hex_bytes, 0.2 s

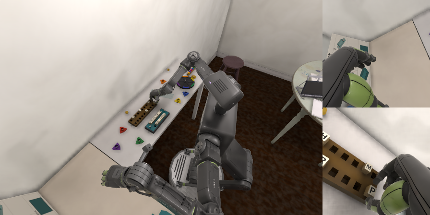R -57 1039 932, -3 100 2, -82 -3 57, 15, tips 15 26 124, 15 68 126, 6 43 74, -10 40 66, -21 39 60. L -156 707 215, 0 100 0, 94 0 -33, 96, tips 15 12 123, 21 -106 124, 4 -106 125, -13 -107 122, -28 -104 102. Base. Camera 1087, 0 77 64, 100 0 0

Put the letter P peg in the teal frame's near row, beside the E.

8037FF84E800800800E9B80283280D8027B3800800800800800800800800800800800800800800800800000800800800800800800800800800800800800800800800800800800
